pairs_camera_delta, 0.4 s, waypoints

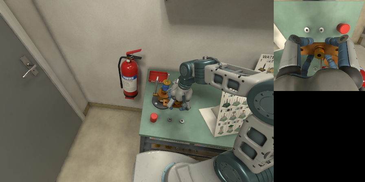R 225 74 711, 1 63 78, -60 -62 51, 58, tips 0 -38 157, 38 0 157, 0 40 157, -39 0 157. Base. Camera 1559, 0 -63 -78

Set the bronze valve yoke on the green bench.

position x=+20 y=+78 z=+40 rotation rx=-0.1 ry=-0.1 rz=+0.0 grip=-15 thumb thumb_x=+0 thumb_y=+21 thumb_z=-7 index index_x=-28 index_y=+0 index_z=-12 middle middle_x=+0 middle_y=-30 middle_z=-12 ring ring_x=+30 ring_y=+0 ring_z=-12 | base forward=+0 left=+0 turn_left=+0.0
